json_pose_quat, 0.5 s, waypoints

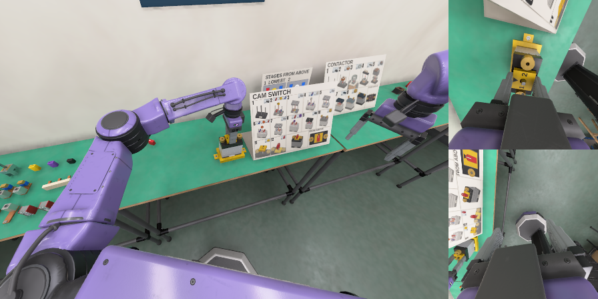R 480 -360 258, 0 0 -100, -64 -76 0, 94. L 578 59 122, -1 2 -100, -91 -42 0, 43. Base. Camera 126 12 587, 63 10 -77, 16 -99 0
{"right": {"position": [0.480, -0.360, 0.258], "rotation": [0.000, -0.939, 0.343, -0.001], "gripper": 0.094}, "left": {"position": [0.578, 0.059, 0.122], "rotation": [0.006, -0.843, 0.537, 0.007], "gripper": 0.043}, "base": [0.000, 0.000, 0.000]}

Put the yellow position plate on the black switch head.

{"right": {"rotation": [0.001, -0.940, 0.341, 0.002]}, "left": {"position": [0.578, 0.059, 0.117], "rotation": [0.002, -0.844, 0.537, 0.002], "gripper": 0.033}, "base": [0.000, 0.000, -0.001]}
